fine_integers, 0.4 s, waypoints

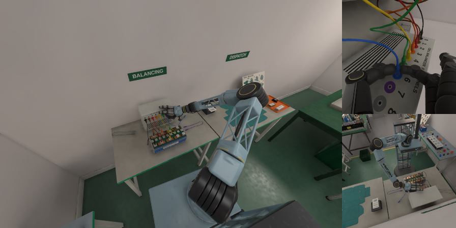R 759 -30 168, 34 83 -44, 0 47 88, 5, tips 0 -18 157, 30 105 172, 0 10 159, -30 102 173. Camera 17 176 954, 67 -23 -71, -33 -94 0
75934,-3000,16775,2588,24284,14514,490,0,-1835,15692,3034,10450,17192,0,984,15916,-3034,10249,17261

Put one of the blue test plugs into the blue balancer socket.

77067,-2808,16775,2600,24275,14508,0,0,-92,14651,3034,9821,17455,0,-1681,13971,-3034,9571,17586
